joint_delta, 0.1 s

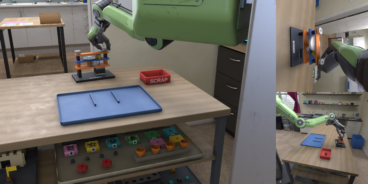R joints 39 27 65 -65 -29, 646 -496 988, -5 -62 -78, 99 7 -12, 10, tips 16 30 123, 15 66 125, 6 44 71, -10 40 63. Torso joints 785. Base. Camera -135 445 1245, 51 -78 -36, -84 -54 -1

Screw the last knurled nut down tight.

R576499400451644490t501510497i501486496m500500498r500500498 B500500500
